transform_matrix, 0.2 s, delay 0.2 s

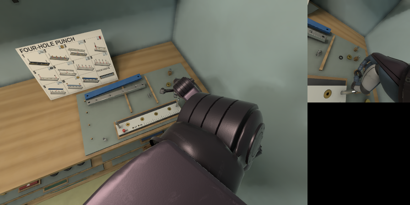R 274 -421 132, 0 -1 -100, 58 -82 1, 9, tips 15 23 91, 15 53 92, 5 37 54, -8 35 48, -18 35 44. Base. Head -48 60. Camera 93 -53 718, 33 -37 -87, -75 -67 0
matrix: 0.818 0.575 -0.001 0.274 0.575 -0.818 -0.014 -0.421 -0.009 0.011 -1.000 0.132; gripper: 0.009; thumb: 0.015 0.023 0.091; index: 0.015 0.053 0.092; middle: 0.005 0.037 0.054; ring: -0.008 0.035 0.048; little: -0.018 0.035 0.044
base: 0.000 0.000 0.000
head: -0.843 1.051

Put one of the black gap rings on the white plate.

matrix: 0.829 0.559 -0.013 0.241 0.558 -0.829 -0.013 -0.409 -0.019 0.004 -1.000 0.130; gripper: 0.000; thumb: 0.014 0.027 0.089; index: 0.016 0.048 0.090
head: -0.841 1.050
